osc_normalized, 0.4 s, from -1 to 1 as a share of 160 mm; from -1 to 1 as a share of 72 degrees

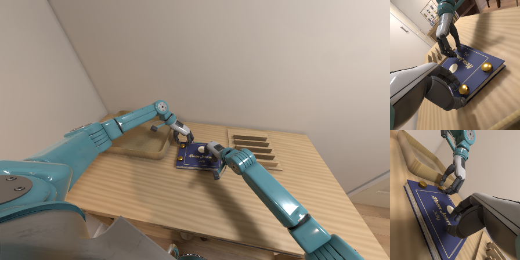R 517 156 45, 18 24 -95, 56 77 30, 20, tips 16 30 124, 21 65 126, 4 65 125. L 534 315 44, 0 0 -100, -32 95 0, 32, tips 16 -23 125, 24 -70 125, 6 -70 125. Base. Head 28 42. Camera 145 38 560, 66 35 -67, 47 -88 0

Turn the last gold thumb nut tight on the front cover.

[0.000, 0.000, 0.000, 0.000, 0.000, 0.000, 0.22, 0.000, 0.000, 0.000, 0.000, 0.000, 0.000, 0.000, 0.000, 0.000, -0.135, -0.118, 0.002, 0.004, 0.002, 0.030, 0.37, 0.000, 0.000, 0.000, 0.000, 0.000, 0.000, 0.000, 0.000, 0.000, 0.000, 0.000, 0.000, 0.000, 0.000]
